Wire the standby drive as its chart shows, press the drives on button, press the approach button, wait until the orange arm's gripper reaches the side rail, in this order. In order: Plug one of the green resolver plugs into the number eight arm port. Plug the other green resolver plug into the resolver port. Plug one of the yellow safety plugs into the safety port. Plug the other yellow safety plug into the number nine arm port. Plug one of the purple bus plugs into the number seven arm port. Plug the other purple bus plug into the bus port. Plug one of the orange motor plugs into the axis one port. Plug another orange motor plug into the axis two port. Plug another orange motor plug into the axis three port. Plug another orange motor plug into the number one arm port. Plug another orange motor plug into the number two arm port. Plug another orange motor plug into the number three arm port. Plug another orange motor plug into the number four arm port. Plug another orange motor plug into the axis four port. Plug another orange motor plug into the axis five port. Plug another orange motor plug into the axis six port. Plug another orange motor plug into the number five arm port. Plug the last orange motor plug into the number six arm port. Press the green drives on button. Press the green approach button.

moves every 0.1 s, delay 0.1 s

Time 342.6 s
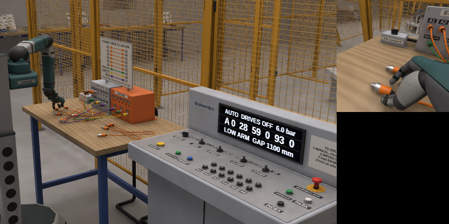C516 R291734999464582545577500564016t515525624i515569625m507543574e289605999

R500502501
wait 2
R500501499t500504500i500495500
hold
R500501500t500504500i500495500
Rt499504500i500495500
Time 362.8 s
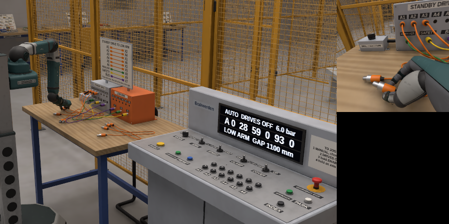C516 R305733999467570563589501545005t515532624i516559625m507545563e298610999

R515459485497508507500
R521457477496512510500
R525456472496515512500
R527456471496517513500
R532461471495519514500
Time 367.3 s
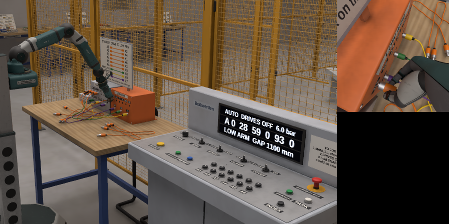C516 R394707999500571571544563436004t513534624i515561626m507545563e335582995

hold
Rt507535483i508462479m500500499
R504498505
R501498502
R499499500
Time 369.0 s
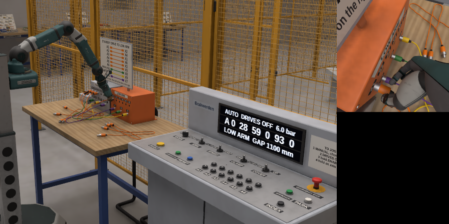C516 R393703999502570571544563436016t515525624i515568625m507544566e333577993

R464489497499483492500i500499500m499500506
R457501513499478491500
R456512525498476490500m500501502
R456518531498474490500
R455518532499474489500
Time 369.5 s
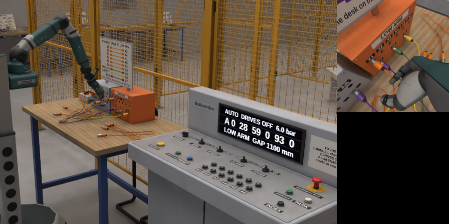C516 R374700999490572569571553454017t515524624i515569625m506543573e327569995

R454517533499474489500m500500501
R454517533499474489500
R454517533500474488500
R454517533500475488500
R454517533500475488500
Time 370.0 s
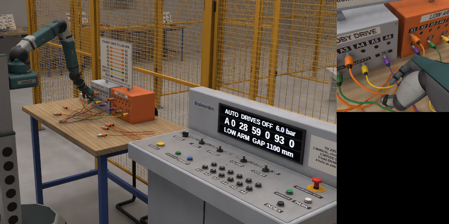C516 R350710999475578558594534494017t515524624i515569625m506543574e319577999

R453518534501475487500
R453519533501475487500
R454520532501476487500
R454522532502476487500
R457521530502478488500
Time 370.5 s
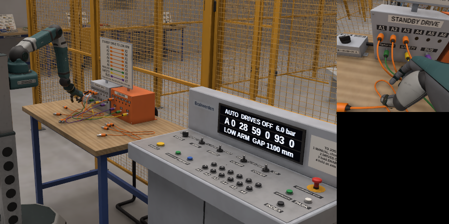C516 R326721999471585544591511539017t515524624i515569625m506543574e308588999

R472513519502487493500
R489504507501496498500
hold
hold
R490505510500497500500
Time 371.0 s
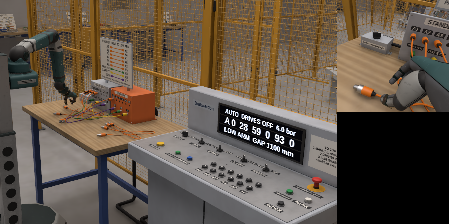C516 R314726999472587540582500558017t515524624i515569625m506543574e301596999

R482510519500495499500
R483514518500495499500
R487516514500497500500
R492516509
R495514505500499501500
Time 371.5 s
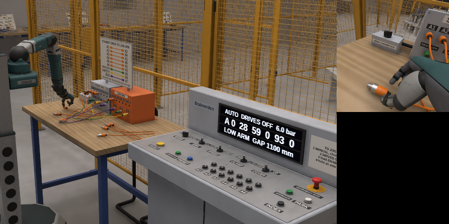C516 R307732999470588538578500563017t515524624i515569625m506543574e296602999

R498508502
hold
hold
Rt500505499i500495499m500500499
Rt500509498i501491498m500500497
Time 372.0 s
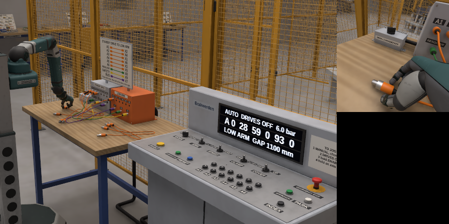C516 R306736999469587537577500563017t515524624i515569625m506543574e295606999

R500500500t500503500i500496500m500500501
R500501500t500501501i500499501m500500501
Ri500501500
Rt501511497i502489496m500500498
Rt502521493i503479492m500500497
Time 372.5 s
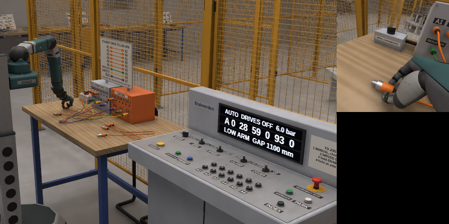C516 R306736999469587538577500563009t516530624i516564625m506543574e295606999

Rt502524491i503478491m500500497
R501495500t501515495i502486495m500500497
R501485500t500508498i501493499m500500497
R500472499m500500497
R498461498500501501500m500500497
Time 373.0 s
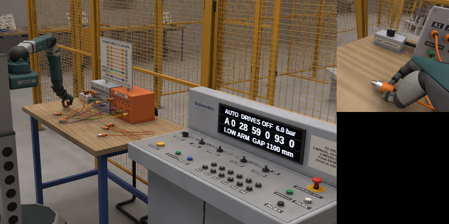C516 R306732999469587537577500563006t516532623i516562624m506543569e295603999

R497452497500502502500t501509498i502490497m500500497
R495445496499502503500t501512497i502488496m500500497
R494441495499503504500t501515495i502485494m500500497
R494440495499503505500t502517494i503483493
R493441496498503504500t502520493i503481493m500501498
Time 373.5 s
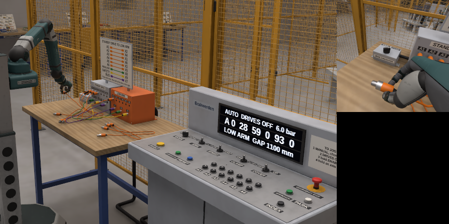C516 R304703999466586539580504560005t515532624i516561624m507544565e293578999

R493441496498503504500t503522491i504479491
R493440495499503504500m500501499
R494440494499503504500t502523492i503477491
R501445490498506506500t503522492
R514455481497512508500
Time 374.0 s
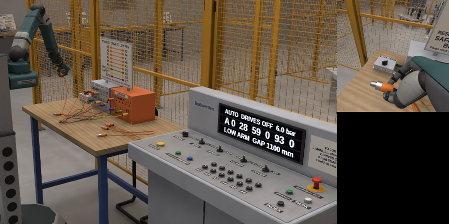C516 R301671999462584539583512555005t515533623i517561625m507545563e286552999

R528471472497518510500
R540490466497522511500
R546502463498524511500
R548506462498525510500
R549506461498525510500
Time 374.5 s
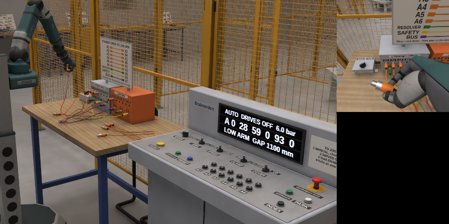C516 R319662999463578551593531521005t515532623i516561625m507545563e288542991

R550506460499526510500
R550508460499526510500
R550512462499525509500
R550518465499524508500
R549526469500522507500
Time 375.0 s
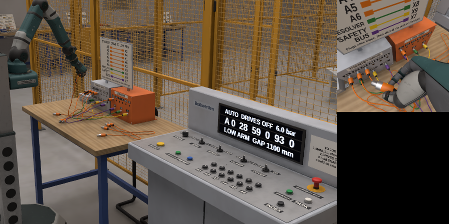C516 R344666999476573564585547477005t515532623i516561625m507545563e298542985

R548532472500520506500
R547535473500519505500
R546536473500518505500
R546536473501518505500
R546536474501518505500
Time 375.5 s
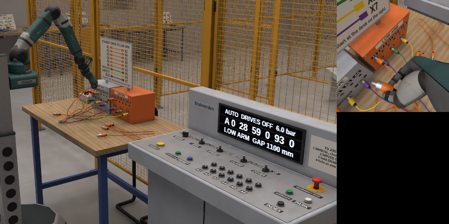C516 R369684999492571570566556450005t515532623i516561625m507545563e315553988

R545537475501517505500
R542536481501514504500
R537533490501510502500
R529528498500506501500
R521522503
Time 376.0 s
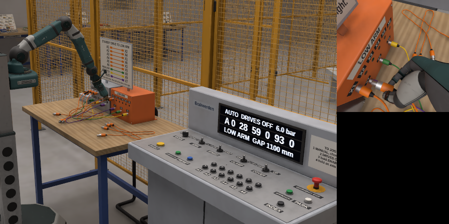C516 R390702999505570571547561437005t515532623i516561625m507545563e332571988

R513515504
hold
Rt503520493i504480491
R500500499t502512497i502487495m500501499
Rt501509498i500490496
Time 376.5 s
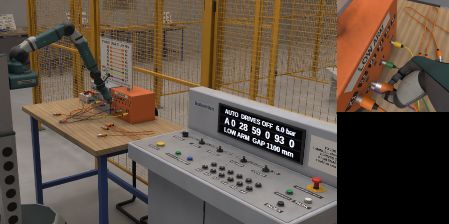C516 R395707999505570571547561436005t516532624i518561625m507545563e336578990

R502500501500501500500t502509498i499490497
R504499502500502502500t502510497i501491497
R505499503500503502500m500500501
R504499502
hold
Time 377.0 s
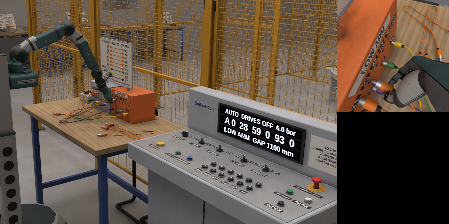C516 R396707999506570571543563435007t517531624i516561625m507546562e336579990

hold
R500499500499496500500
R500499500497493499500
R501499501498495499500
R503499502
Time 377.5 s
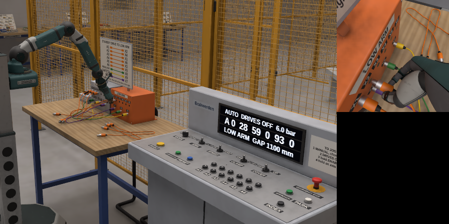C516 R397707999502571570548561436007t517531624i516561625m507546563e337579990

R504500503
R503500503
Rt499510498i501490497
hold
hold
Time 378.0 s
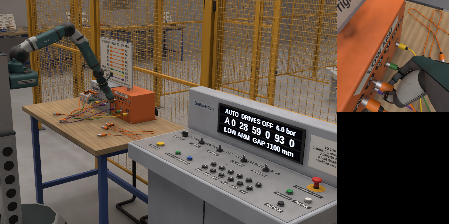C516 R398707999502571570548561437007t516531624i516561625m507546563e337580990

R502500502t501514495i503485495
R504499504500500500500t502515495
R505499505t502517495i503483494
R506499506t502520494i503479492
R507499507t502523491i504475489
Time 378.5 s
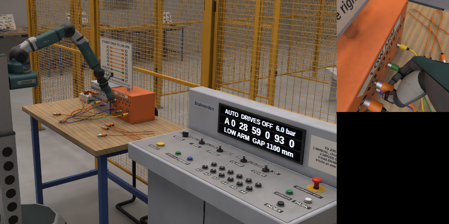C516 R399706999502571570548561437006t516532624i516561625m507546563e337580990

R507499507t503527489i505472487
R508499507t505530487i506469485
R509499508t506532485i507465482
R509498508t507534484i508464481
hold
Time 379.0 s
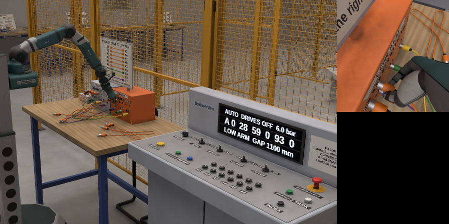C516 R401706999501572570547561436005t513534624i515561625m507546563e337582991

R503499504t506534483i507465482
R500499501
R498499499
R497500498
R497500498
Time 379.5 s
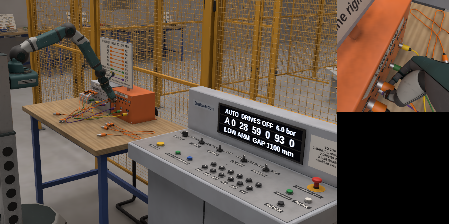C516 R400706999502571570548561437005t515534624i516562625m507546563e337581991

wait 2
R499500499t501518493i503481493
R499500500t499500500i500499500
Rt500498500i500502500
R499499499t500496500i500504500
R498496495t500491500i500508500m500500502
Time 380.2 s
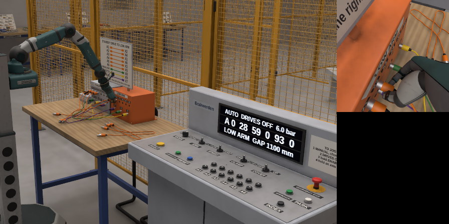C516 R400706999502571570548561437008t515532624i516563626m507546563e337581991

R497491490500501500500t500491500i500508500m500498507
R494485484500501499500t500494500i499504500m500498507
R491481478499497498500t500499500i499500500m500499508
R489484472495485493500
R490492468491473488500i500499500m500500502
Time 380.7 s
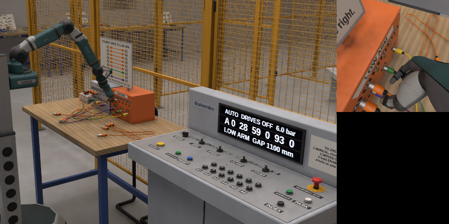C516 R397701999503572569550559437019t515523624i515571625m507543570e335574987

R499509467486465484500m500500502
R510524467483461481500
R514531467480460480500
R514531467477461480500
R512531466475461481500
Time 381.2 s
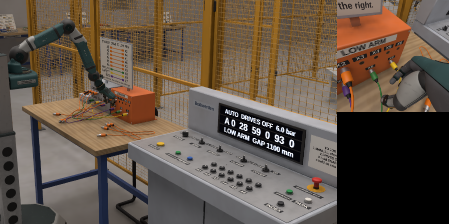C516 R398707999490589544593524473018t515524624i515570625m507543574e340575979

R512531467474463481500
R512531468473464480500
R510529470473468482500
R505518482483480489500
R501506493494493496500
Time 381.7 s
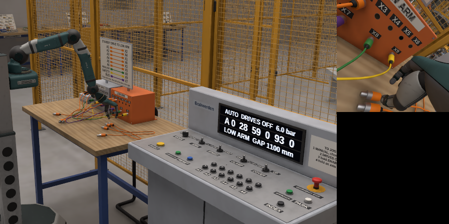C516 R405725992511599494592492538018t515524624i515570625m507544574e348590973

hold
hold
R501505507500498500500
R501511514499497500500
R500513512500497500500
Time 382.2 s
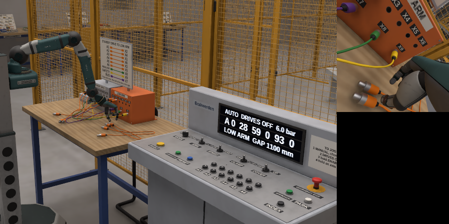C516 R406727991515598489589491545018t515524624i515570625m507544574e349593973

R499512505
R499509501
R499506500
R498504500
R496503499
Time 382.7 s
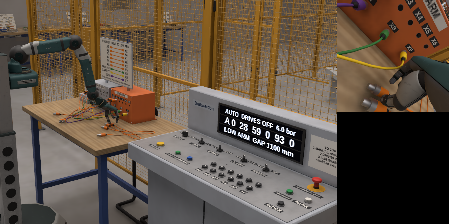C516 R406733994515598489588491547018t515524624i515570625m507544574e350598975

R495504497500500500500
R495505497
R497505498
R500505500
hold
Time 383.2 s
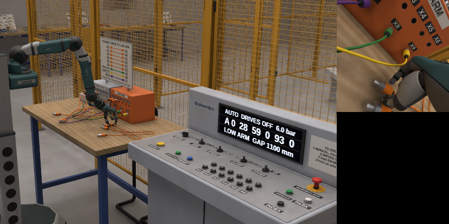C516 R404735993515598489588491547018t515524624i515570625m507544574e350600975

hold
hold
Rt500504500i500495500
R500502500
Ri500495500
Rt500504500i500494500
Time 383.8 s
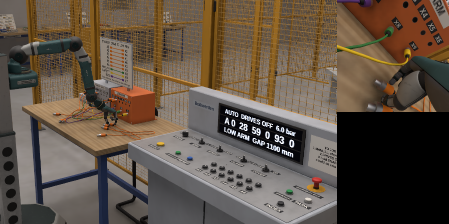C516 R404735993515598489588492547015t514525624i515567626m507544574e350601975

Rt501504500
Rt501504500i501494500
Rt501505500i501494500
R501501500t501503500i500499500
R500493500t501508498i501492497m500500499
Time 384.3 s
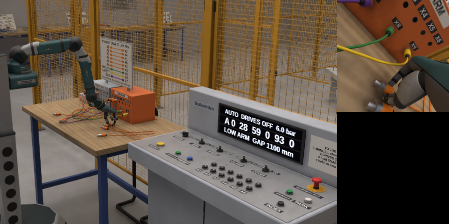C516 R404735993515598489588492547010t514527625i516561626m507544574e350601975

R498483498502502500500t502516495i502485494m500500497
R492472493505506500500t502521493i504479491
R486465488508511500500t501514496i502486495m500500497
R477467480514518502500t501511497i502488496m500500497
R468474472518524502500t501513496i502486495m500500497
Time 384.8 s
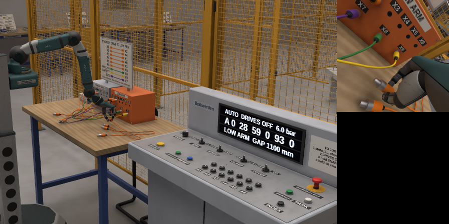C516 R400724990515599495592488538007t515530624i516559625m507544571e348590973

R462484468519525502500t501516495i503484494m500500497
R460492466519525502500t502518494i503482493m500500497
R459497465518525501500t502520494i503480492m500500497
R458500465518525500500m500500497
R458507466518525500500t502519494m500500497
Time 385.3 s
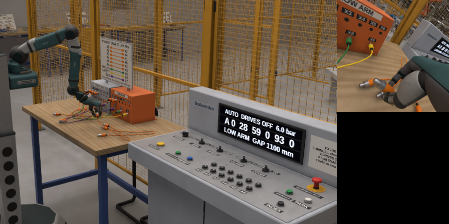C516 R380716975516596522598486489007t515530624i516559625m507544567e347582963

R460514468518525499500
R467525477518523499500
R477532489518519499500m500501499
R494529506513510499500t502516495i503483493
R509522519507501499500t501510497i502489496m500501499
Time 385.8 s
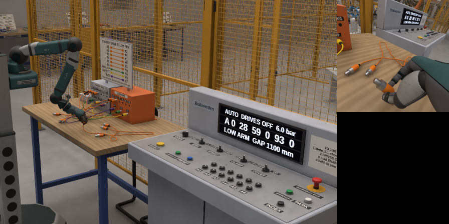C516 R362725963531584544584497446007t515530624i516559625m507544564e354602954

R512518519503497500500t501512497i502487496
R508514512501498500500t502515496i503485495
R504507505t502517495i503483494
R501503502500499500500t502515495i503485494
R500500501t501508498i501491497
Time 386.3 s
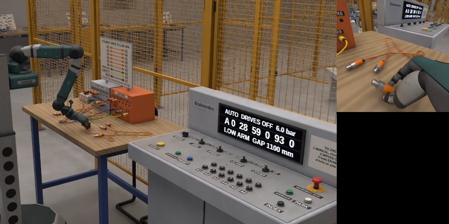C516 R366733970532580550585500447007t515530624i517559626m507545563e354611960

hold
hold
hold
hold
hold
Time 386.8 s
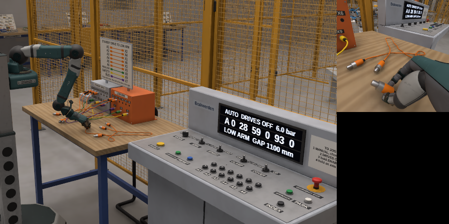C516 R366734971532580550585500447008t515529624i516559625m507545563e354610960

hold
hold
hold
hold
hold
